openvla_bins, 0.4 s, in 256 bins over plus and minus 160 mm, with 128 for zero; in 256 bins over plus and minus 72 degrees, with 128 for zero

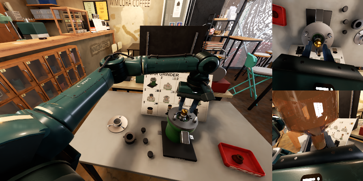R 479 84 254, -78 -36 51, 63 -45 64, 42. L 222 81 434, 0 82 57, -95 -18 25, 36. Base. Head 29 35. Camera 526, 0 -82 -57

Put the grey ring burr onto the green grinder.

128 128 128 128 128 128 74 104 107 112 128 112 117 189 128 128 128 128 128
